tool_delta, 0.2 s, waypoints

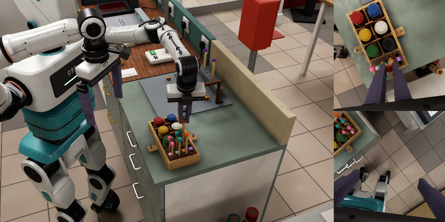R -183 602 735, 0 100 0, -45 0 -89, 128. L 59 816 920, -1 99 13, 100 0 9, 14. Base. Camera 1024, 0 64 76, 100 1 0

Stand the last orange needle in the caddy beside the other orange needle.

R500500500 L498500517500500500487 B500500500
